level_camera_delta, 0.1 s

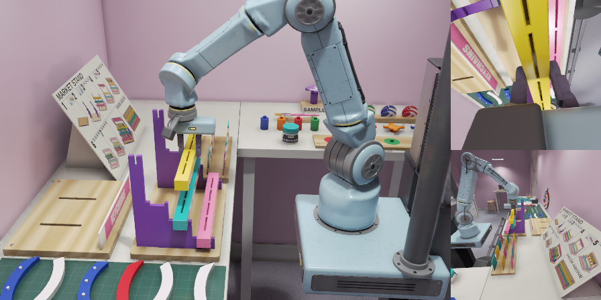R -101 509 1048, 0 100 -1, 100 0 -6, 30. Base. Camera 1498, 0 44 90, 100 0 0

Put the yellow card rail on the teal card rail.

R476502468500500500470 B500500500
